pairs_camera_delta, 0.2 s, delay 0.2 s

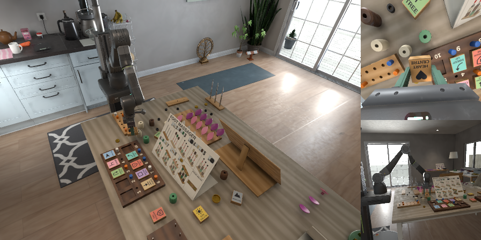R -315 67 1336, -3 76 65, 28 64 -72, 53. Base. Camera 1042, 3 -76 -65

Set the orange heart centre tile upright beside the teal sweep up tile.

position x=-29 y=+76 z=-37 rotation rx=+0.0 ry=-12.0 rz=-10.3 grip=-11
